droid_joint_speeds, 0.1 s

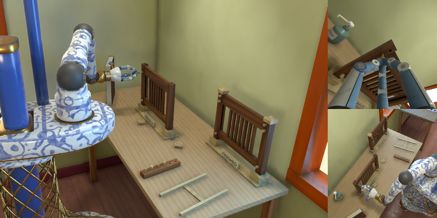R joints -74 68 1 88 69 -80 37, 440 509 954, 99 14 -2, 13 -86 50, 0, tips 0 -8 147, 7 4 147, -7 4 148. Torso joints 591. Base. Camera -12 -1296 1635, 30 85 -44, 95 -32 4

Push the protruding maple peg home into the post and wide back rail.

[0.06, 0.01, -0.03, -0.08, -0.04, 0.07, -0.04, 1.00, 0.000, 0.000, 0.000, -0.002, -0.012, 0.001, 0.011, 0.000, 0.010, 0.000, 0.000, 0.000, 0.00]
